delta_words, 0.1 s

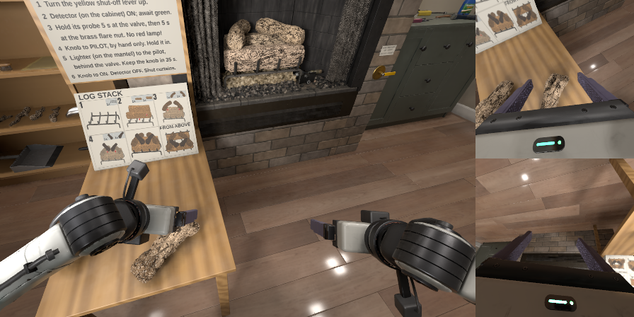R 246 455 288, 6 77 63, -100 0 9, 118. L -172 451 326, 6 77 63, 100 0 -10, 118. Base. Head 6 40. Camera 1066, 0 64 76, 100 0 0

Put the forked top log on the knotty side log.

R right 0 tipaway 0 L right 0 tipaway 0 B510501562
